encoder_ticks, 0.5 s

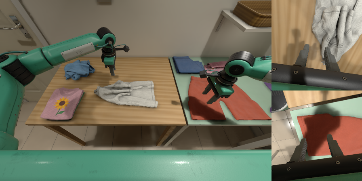R joints 116 74 -125 126 91 -77 -40, 438 -364 135, -1 2 -100, 100 -1 -1, 49. L joints 81 31 -82 91 -98 93 -31, 631 136 132, 1 1 -100, -100 0 -1, 36. Torso joints 578. Base. Head 0 53. Camera 129 -1 601, 60 0 -80, 0 -100 0
3367,2892,625,3483,3078,1168,1594,49,2969,2406,1112,3083,930,3106,1692,36,578,0,0,2048,2047,2649

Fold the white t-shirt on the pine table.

3366,2891,625,3483,3078,1168,1593,49,2930,2447,1096,3167,902,3079,1736,36,578,0,0,2048,2046,2649
